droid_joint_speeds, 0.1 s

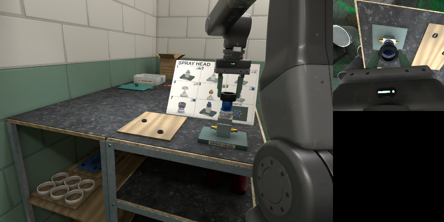R joints 4 27 83 0 71 -168, 527 -100 1088, 0 0 -100, 28 96 0, 52. Torso joints 491. Base. Camera -134 236 1237, 94 -16 -30, -16 -99 3

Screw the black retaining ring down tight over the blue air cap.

[0.00, 0.03, 0.03, 0.00, -0.05, 0.00, 0.60, 0.000, 0.000, 0.000, 0.00]
